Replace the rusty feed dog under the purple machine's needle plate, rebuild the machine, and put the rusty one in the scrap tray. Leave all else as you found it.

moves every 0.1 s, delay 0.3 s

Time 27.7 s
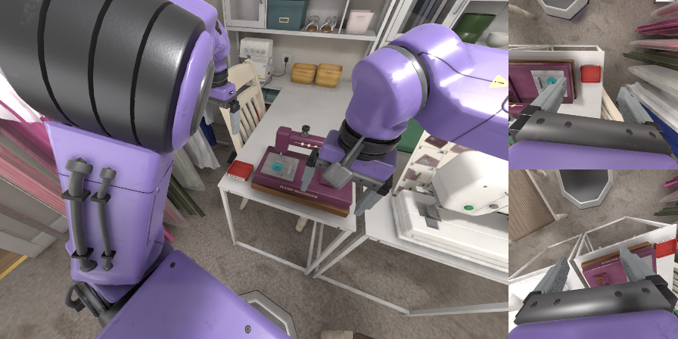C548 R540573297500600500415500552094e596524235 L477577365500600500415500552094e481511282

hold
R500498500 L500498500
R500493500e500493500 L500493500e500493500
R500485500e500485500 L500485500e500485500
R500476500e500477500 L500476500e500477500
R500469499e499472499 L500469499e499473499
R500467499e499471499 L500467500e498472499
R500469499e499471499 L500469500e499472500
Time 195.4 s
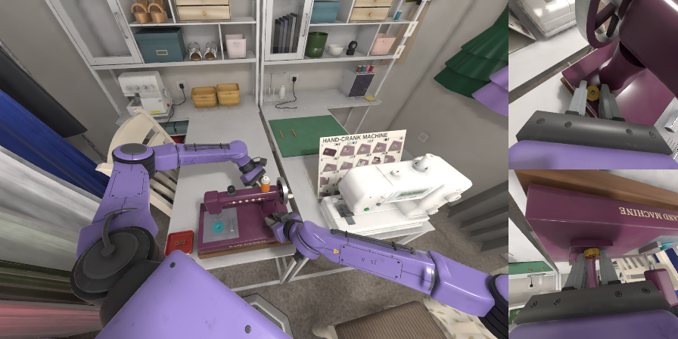C548 R517652325466569564412500453025e607589252 L515652351551571451431499428025e423583332

R502501496502564501500e420496534 L496500500502564499500
R503501497502559501500e428497523 L496500500502559499500
R503501498501551501500 L497501500501551499500
R502501499501535502500 L498501500501535499500
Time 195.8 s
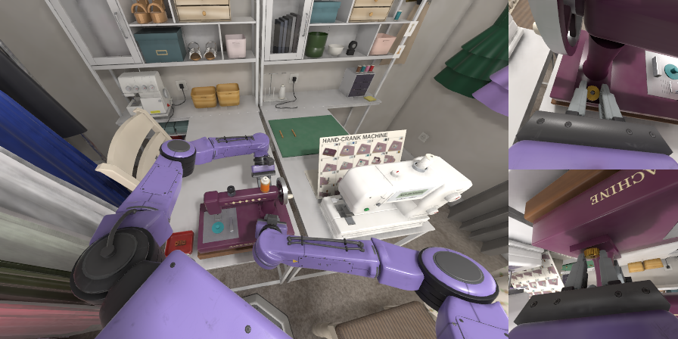C548 R518652325519569570403501525025e586592266 L514652350505570428400498492025e450586338

R501501500501514502512 L499500500500515500512
R498499500501483501500 L501499499500484500500
R495497499500456501507e555504488 L503497500500456500508
R495496499500437501500e580508476 L504496501501437500500e431496510
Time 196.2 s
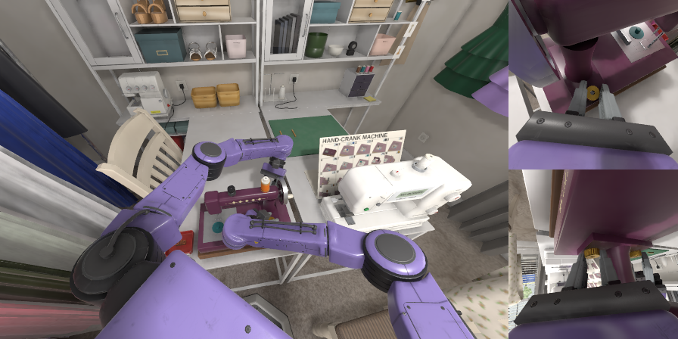C548 R520652325556568548434501575025e565590273 L513652351464570439413499549025e470586336

R495496499500430501500e590512463 L505496501501429500500e412495504
R496496500500427500500e589510452 L505497501500427499500e403494496
R496496501500427500500e579502448 L505497501500427499500e402493486
R496500501500431501500e562492454 L504499502500430499500e410493479
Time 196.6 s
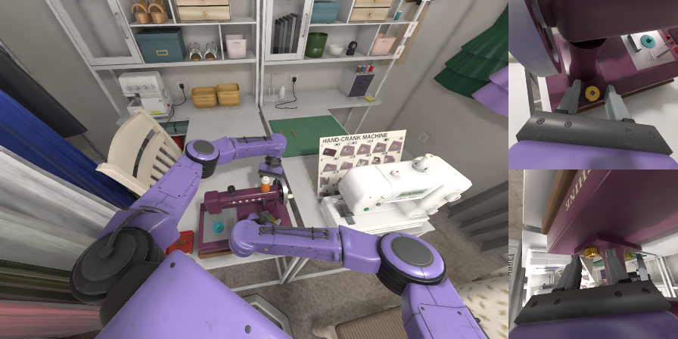C548 R519651325536568563413500550045e577591270 L513652351486571431402499519045e460585338

R496505499500436502492e541475470 L503501503500435499492e422494474
R498505500501451502500e522468487 L501503502500450499500
R500502501502470502463e510470497 L500502502500469498460
R502498502501496501500 L500500500500496499462
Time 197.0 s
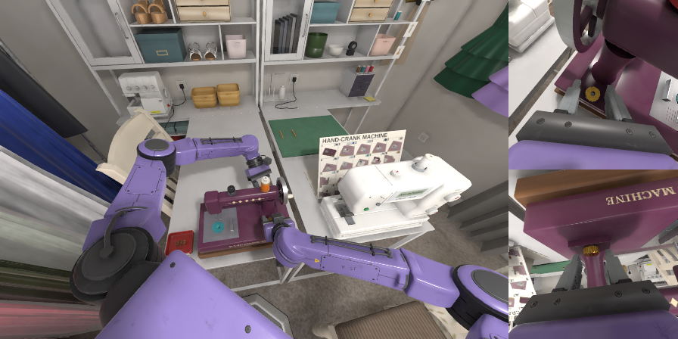C548 R517651325480570569404501471045e603593255 L515651351540572442418499442045e430583336

R501496502500520501500e496518500 L499499499500520499500
R502496502500540500500e486532506 L499499498500541500500
R502496500500554501500e470531519 L498499499500553500500
R502497499501562501500e451518535 L497499499500561500500
